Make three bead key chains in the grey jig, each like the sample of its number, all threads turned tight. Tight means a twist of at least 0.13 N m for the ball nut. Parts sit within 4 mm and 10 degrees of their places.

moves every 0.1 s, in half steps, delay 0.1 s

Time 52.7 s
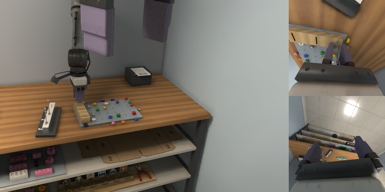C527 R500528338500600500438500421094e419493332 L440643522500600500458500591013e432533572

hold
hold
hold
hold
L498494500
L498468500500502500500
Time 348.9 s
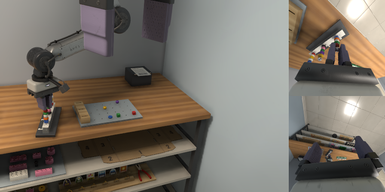C527 R500528338500600500438500421094e419493332 L420631475500600500431500428013e475556528

L500500500500610500500
L500500500500608500500
L500500500500608500500
L500500500502610500500
L500500498502610500500
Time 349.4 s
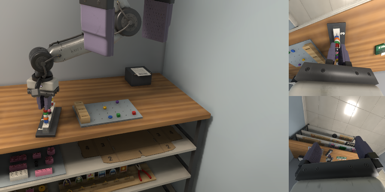C527 R500528338500600500438500421094e419493332 L420631475500600499402500517013e487554511

L500500498500610500500
L500500500500610500500
L500500500500606500500
L500500500502574500500
L500500500502532500500
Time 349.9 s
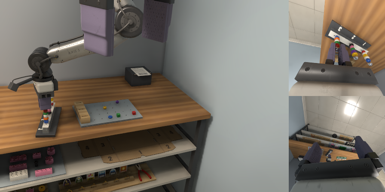C527 R500528338500600500438500421094e419493332 L420631475500600500461500592013e493549484

hold
hold
L500500500500500500510
L500500500500500500508
hold
hold
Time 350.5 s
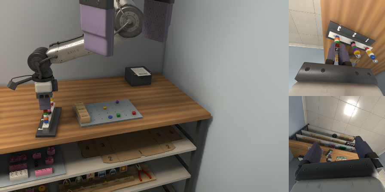C527 R500528338500600500438500421094e419493332 L420631475500600500464500593017e493549483

hold
hold
L500500500500496500500
L500500500500464500500
L500500500500424500500
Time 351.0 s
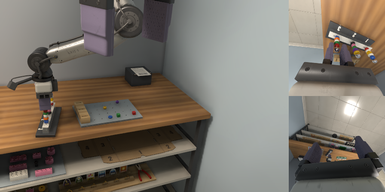C527 R500528338500600500438500421094e419493332 L420631475500600500455500589021e493549485

L500500502500398500500
L500500500500390500500
L500500500500390500500
L500500500500390500500
L500500500500390498500
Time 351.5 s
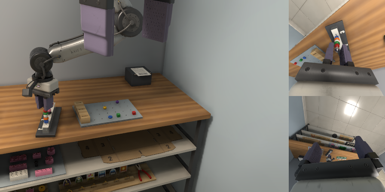C527 R500528338500600500438500421094e419493332 L420631475500600501401500515021e488554508

L500500500500390498500
L498500500498392500500
L498500502498392500500
L500500500500390500500
L500500500500390500500
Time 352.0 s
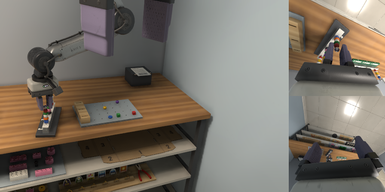C527 R500528338500600500438500421094e419493332 L420631475500600500432500426021e477556526

L500500500500390498500
L500500500500390498500
L500500500500390500500
L500500500500392500500
L498500500500392500500
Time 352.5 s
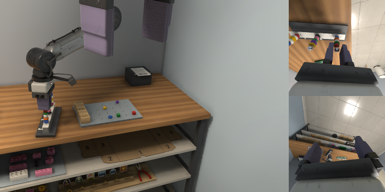C527 R500528338500600500438500421094e419493332 L420631475500600500514501401021e465556537

L498500498500390498500
L500500498500390498500
L500500500500390500500
L500500500498390500500
L500500500500390500500
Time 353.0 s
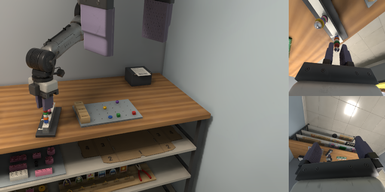C527 R500528338500600500438500421094e419493332 L420631475499600500594501466021e444555547

L498500500500392500500
L500500498500392498500
L500498500500390498500
L500498500500390500500
L500500500500392500500
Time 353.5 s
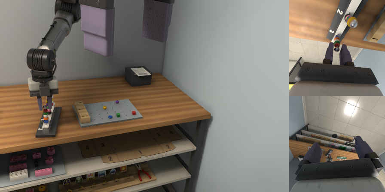C527 R500528338500600500438500421094e419493332 L420631475500600500581500559021e420552550

L500500500500392500500
L498500498500390500500e400476474
L498500498500390498500
L500500500500392498500
L500500500500394500500
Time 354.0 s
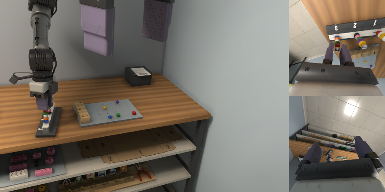C527 R500528338500600500438500421094e419493332 L420631475500600500496500600021e394545542

L500500500500426500500e439482459
L500500498500468500500
hold
hold
hold
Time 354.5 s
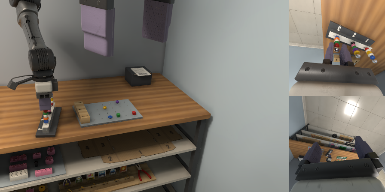C527 R500528338500600500438500421094e419493332 L420631475500600500463500593021e386543537

hold
L500500500500500500479
hold
L500500500
hold
hold
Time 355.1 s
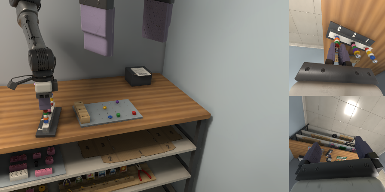C527 R500528338500600500438500421094e419493332 L420631475500600500463500593013e386543537

hold
L500500500500516500500
L500500500500556500500
L502500500500592500500
L502500500500608500500
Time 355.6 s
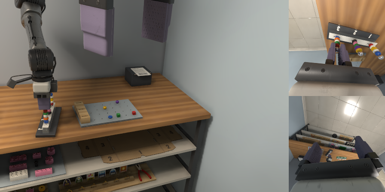C527 R500528338500600500438500421094e419493332 L420631475500600500497500600013e394546542

L500500500500610500500e608528544
L500500500500610500500
L500500502500610500500
L500500500500610500500
L502500500500610500500
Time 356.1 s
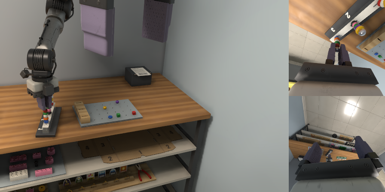C527 R500528338500600500438500421094e419493332 L420631475500600500582500558013e421552550

L502500500500610500500
L500500500500610500500
L500500500500610500500
L500500500500610500500
L500500500500610500500e586508473
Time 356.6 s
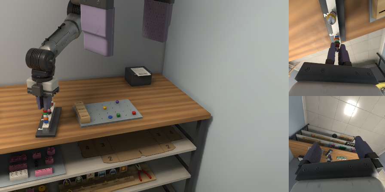C527 R500528338500600500438500421094e419493332 L420631475500600500596500473013e439555548

L500500498500610500500
L502500498500610502500
L500500500500608502500
L500500500500608500500
L500500500500610500500
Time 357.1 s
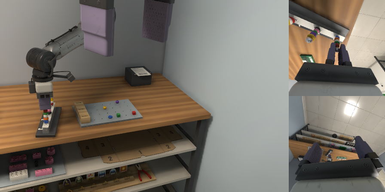C527 R500528338500600500438500421094e419493332 L420631475500600500522500402013e462556539

L500500500500610500500
L500500500500610500500
L498500500500610500500
L500500498500610500500
L500500498500610500500
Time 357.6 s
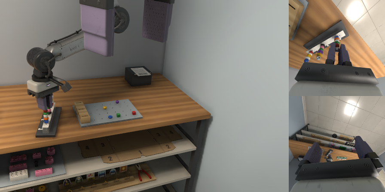C527 R500528338500600500438500421094e419493332 L420631475500600500431500428013e476556526

L500500500502610500500
L500500500502610500500
L500500500500608502500
L500500500500608502500
L500500500500610500500
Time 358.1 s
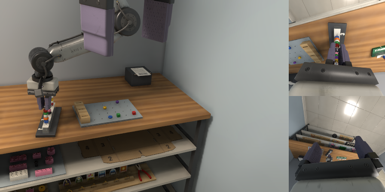C527 R500528338500600500438500421094e419493332 L420631475500600500401500517013e487554509

L498500500502610500500
L500500500502610500500
L500500500500610500500
L500500500500594500500
L500500500500552500500
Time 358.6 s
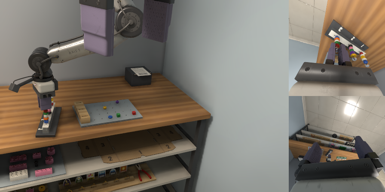C527 R500528338500600500438500421094e419493332 L420631475500600499457501590013e493549485

L500500500502516500500
hold
hold
L500500500500500500510
L500500500500500500508
hold
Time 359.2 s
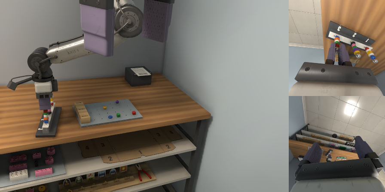C527 R500528338500600500438500421094e419493332 L420631475500600500464500593013e493549483

hold
hold
hold
L500500500500484500500
L500500500500444500500
L500500502500408500500
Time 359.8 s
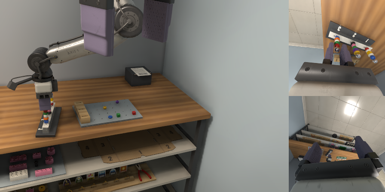C527 R500528338500600500438500421094e419493332 L420631475500600500456500590021e493550487

L500500504500392500500
L500500500500390500500
L500500500500390500500
L500500500500390500500
L500500502500390500500
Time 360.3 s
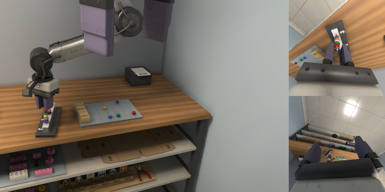C527 R500528338500600500438500421094e419493332 L420631475500600501401500516021e487554510

L500500500498390498500
L498500500498390498500
L498500500500392500500
L500500500500392500500
L500500498500390500500
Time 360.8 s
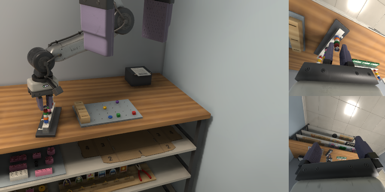C527 R500528338500600500438500421094e419493332 L420631475500600500432500427021e475556528

L498500500500390500500
L500500500500392500500
L500500500500392500500
L500500500500390498500
L498500500500390498500
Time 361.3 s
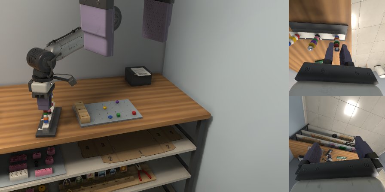C527 R500528338500600500438500421094e419493332 L420631475499600500523500403021e461556540

L500500500500390500500
L500500498500390500500
L500500498500390500500
L498500500500390500500
L500500500500390498500
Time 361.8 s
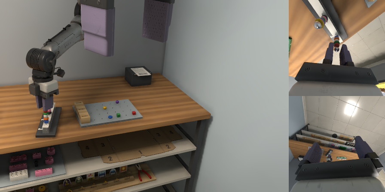C527 R500528338500600500438500421094e419493332 L420631475499600500594501466021e442555548

L500500500500392498500
L498500498500392500500
L500500500500390500500
L500500500500390500500
L500500500500392498500e405480489
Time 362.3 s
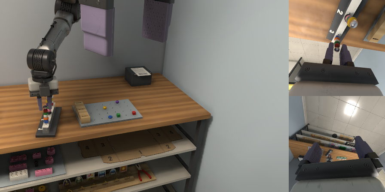C527 R500528338500600500438500421094e419493332 L420631475499600500581501559021e418551549

L500498500500392498500
L500498498500390500500
L500500498500390500500
L500500498500392500500e402474450
L500500500500408500500
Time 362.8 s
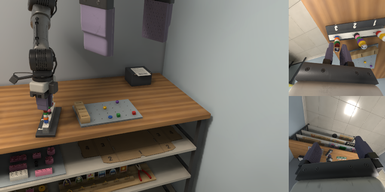C527 R500528338500600500438500421094e419493332 L420631475500600500496500600021e392545540

L500500502500448498500
hold
hold
L500500498500500500500
L500500498500500500479
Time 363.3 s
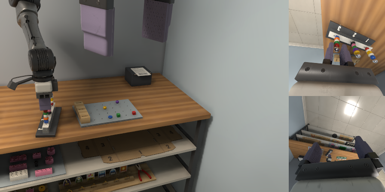C527 R500528338500600500438500421094e419493332 L420631475500600500463501593021e386543537

hold
hold
hold
hold
hold
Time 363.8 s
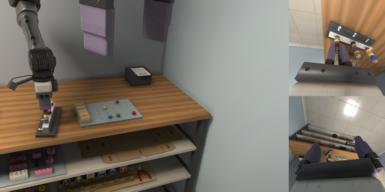C527 R500528338500600500438500421094e419493332 L420631475500600500463501593013e386543537

L500500500500516500500
L500500500500556500500
L500500500500592500500e586526551
L500500500500608500500
L500500500500610500500
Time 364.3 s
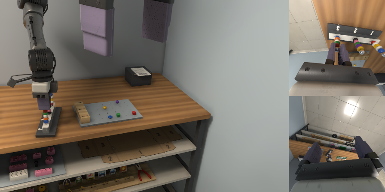C527 R500528338500600500438500421094e419493332 L420631475501600500508500600013e400547545

L500500500500610500500
L500500500500610500500
L500500500500610500500e607522514
L500500500500608500500
L502500500502608500500
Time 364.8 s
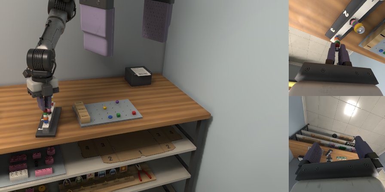C527 R500528338500600500438500421094e419493332 L420631475501600499587500549013e426553550

L502500500502610500500
L502500500500610500500
L502500500500608500500
L500500500500608500500
L500500498500610500500
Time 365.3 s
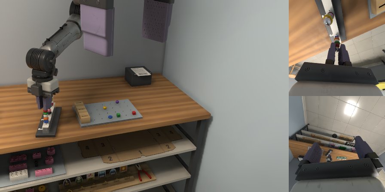C527 R500528338500600500438500421094e419493332 L420631475500600500589500455013e448555546

L502500498500610500500
L502500498500610500500
L500500498500610500500
L500500500500610500500
L500500500500608500500
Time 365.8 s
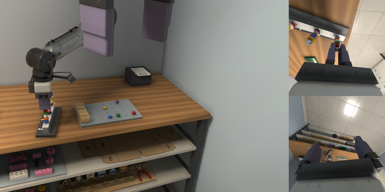C527 R500528338500600500438500421094e419493332 L420631475500600500511500401013e465556537

L500500500500608500500e560498449
L500500498500610500500
L500500498500610500500
L500500500500610500500
L500500500500610500500
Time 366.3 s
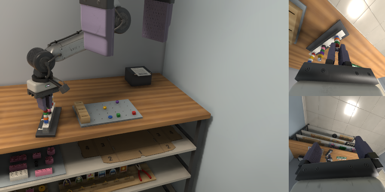C527 R500528338500600500438500421094e419493332 L420631475500600500424500435013e479556523

L500500500500610500500
L500500500500608500500
L500500500502608500500
L500500500502610500500
L500500498502610500500
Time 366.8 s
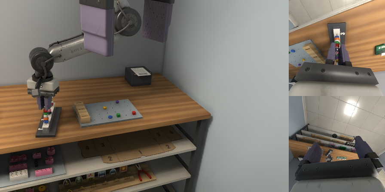C527 R500528338500600500438500421094e419493332 L420631475500600499401500517013e487554509

L500500500500610500500
L500500500500610500500
L500500500502594500500
L500500500502552500500
L500500500
